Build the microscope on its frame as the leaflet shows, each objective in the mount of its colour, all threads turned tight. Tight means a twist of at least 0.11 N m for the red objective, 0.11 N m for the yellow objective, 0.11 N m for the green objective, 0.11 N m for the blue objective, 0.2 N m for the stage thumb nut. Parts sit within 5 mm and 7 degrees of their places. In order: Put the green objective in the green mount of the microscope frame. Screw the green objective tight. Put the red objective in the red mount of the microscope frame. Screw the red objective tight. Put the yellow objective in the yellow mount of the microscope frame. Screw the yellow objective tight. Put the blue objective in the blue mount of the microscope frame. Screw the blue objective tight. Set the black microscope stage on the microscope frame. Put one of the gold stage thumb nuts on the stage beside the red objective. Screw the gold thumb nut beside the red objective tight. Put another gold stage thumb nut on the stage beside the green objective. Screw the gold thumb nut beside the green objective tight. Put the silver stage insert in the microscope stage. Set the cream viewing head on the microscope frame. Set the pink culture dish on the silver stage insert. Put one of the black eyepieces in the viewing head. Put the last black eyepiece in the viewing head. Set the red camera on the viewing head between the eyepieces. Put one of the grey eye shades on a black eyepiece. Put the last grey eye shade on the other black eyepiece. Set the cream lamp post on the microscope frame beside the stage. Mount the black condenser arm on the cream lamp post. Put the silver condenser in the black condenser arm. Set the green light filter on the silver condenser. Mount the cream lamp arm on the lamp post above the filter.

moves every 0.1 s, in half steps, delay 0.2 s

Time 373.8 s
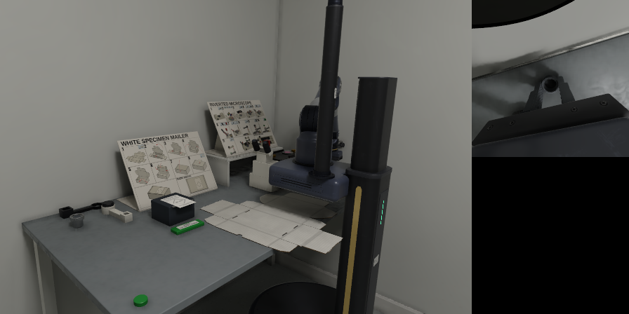C513 R635625706509599510574500433032e609503648

R496432460
R492432432
R484434417501498499500
R474440412502498496500
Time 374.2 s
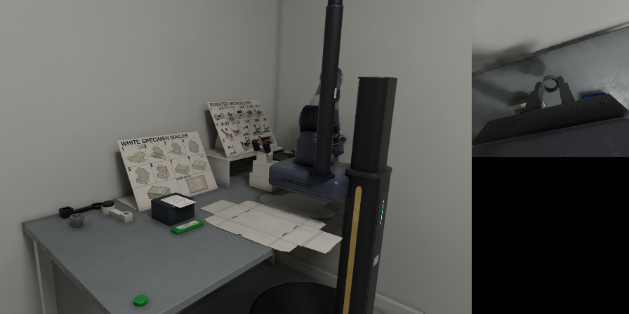C513 R635612698510599511574500433031e608489641

R463442415503496492500
R454444423506494492500
R445444428506494492500
R437446433505494490500
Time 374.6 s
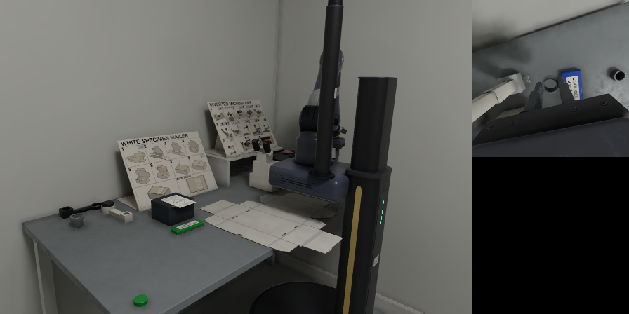C513 R628599680514598515576499435031e602471629

R429448443505494490500
R425448450508494490500
R419448455508494490500
R414450459506494492500
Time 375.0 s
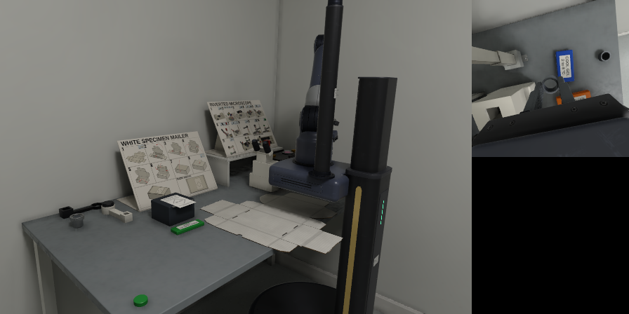C513 R613588667521596520579496439031e590457616

R411454465506494492500
R411456467506496492500
R411456470506496492500
R408456473509494492500
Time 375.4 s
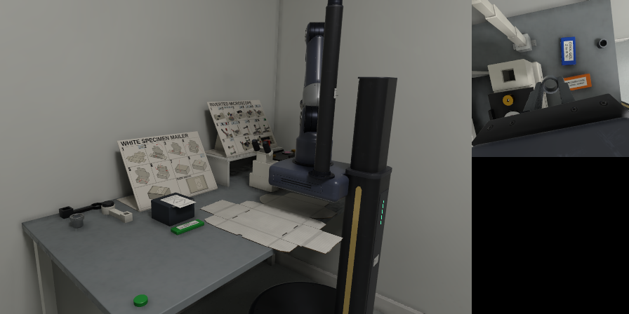C513 R594577658526593526581493442031e577449601

R406456474509494492500
R406458474507494493500
R405462476506494492500
R405462476506494492500
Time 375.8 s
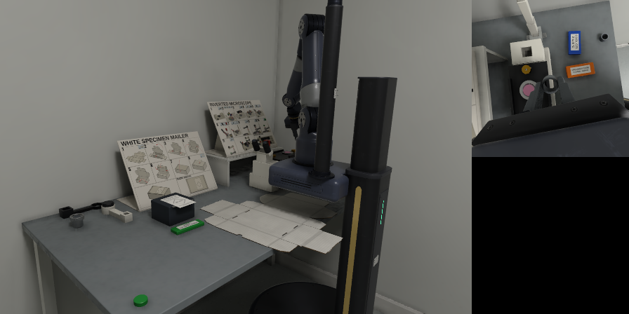C513 R574568652531589534583492445031e570445587

R405464476507494493500
R404466474507494493500
R404468469507496493500
R403470464507496493500
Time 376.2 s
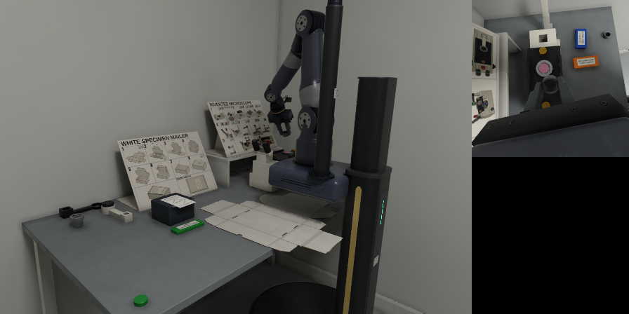C513 R553560646535585540585489449031e567445581

R406476459506494492500
R407482452506494492500
R411488443
R417492438501500499500
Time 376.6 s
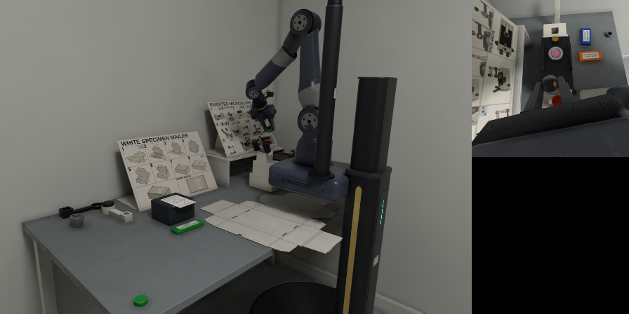C513 R533554637538580547587487452031e560445579

R428498441
R443504449
R466508469
R485508487
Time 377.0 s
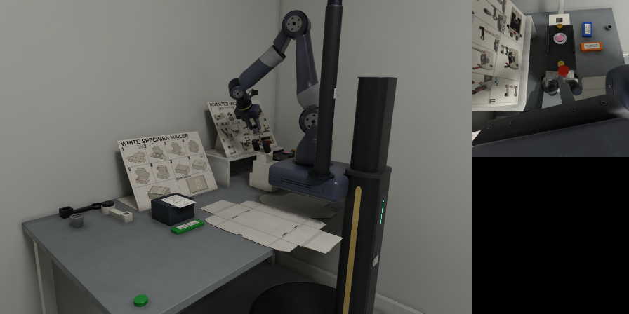C513 R517553624539579548587487452031e552447577

hold
R500502500
hold
hold
hold
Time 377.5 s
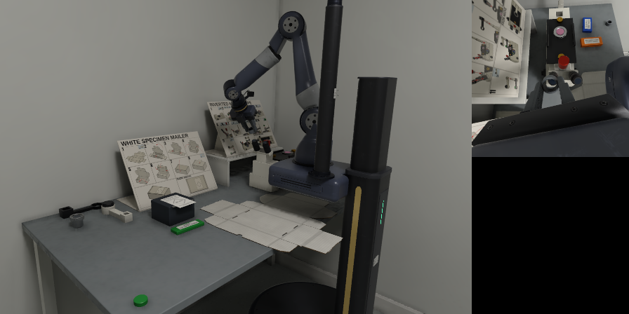C513 R515554622539579548587487452031e550448577

hold
hold
R504500502
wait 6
R504518499
R506538497
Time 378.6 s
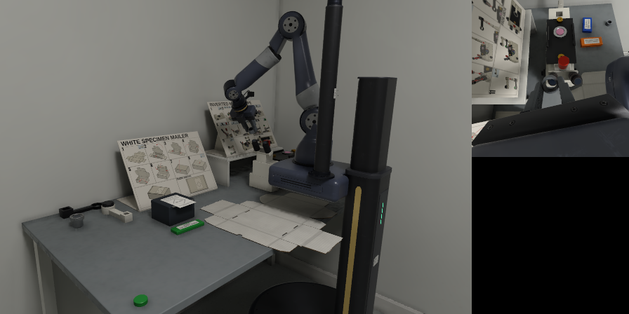C513 R516554623539579548587487452031e550447577

R508540500
R511534506
R510524508
R505514506
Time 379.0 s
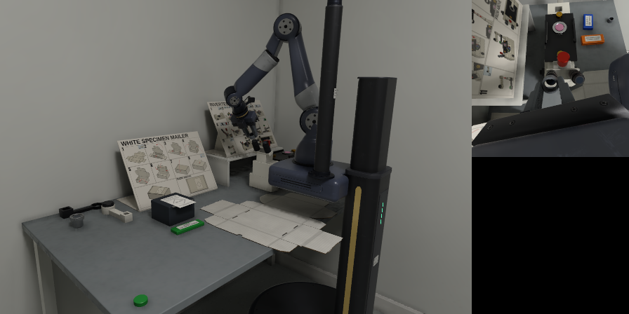C513 R517562623539579548586487452031e544449579

R505512506
R508512506
R508512506
R505510506
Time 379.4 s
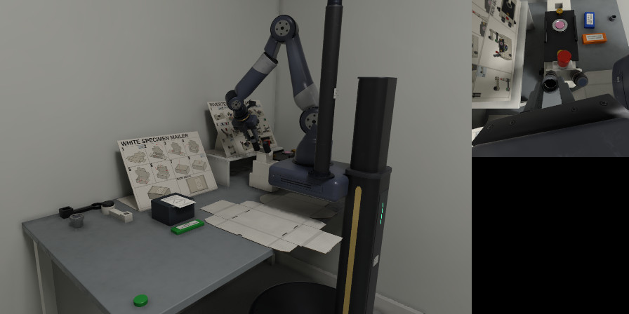C513 R518566624539579548586487451031e542450581

R503506503
hold
hold
R503504500497500500510
R503504500497500500509
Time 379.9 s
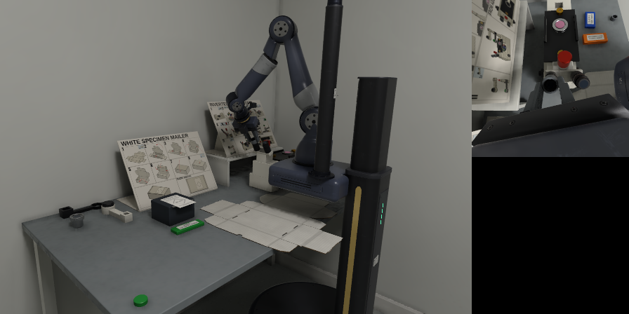C513 R519567625539579548586487451031e542451581

R503502503500500500500
hold
hold
hold
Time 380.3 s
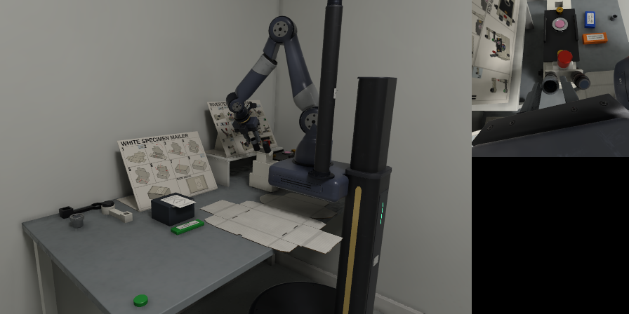C513 R519567625539579548586486452040e541451582

R493478490499500501500
R490456483497502503500
R503446489497504503500
R524448503496506504503
R553464519493508507500
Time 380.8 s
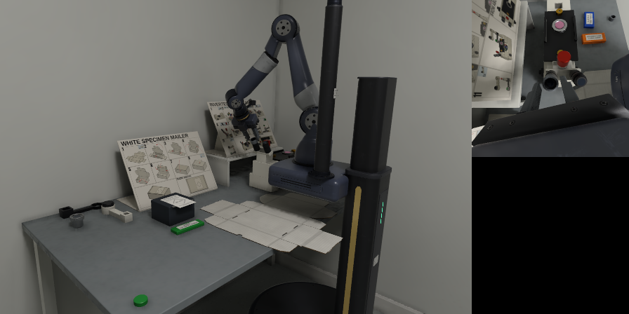C513 R517561623538580546586487451040e548448579

R579482533491508508500
R594498538491510508500
R597508539493510507503
R597516536493510507500
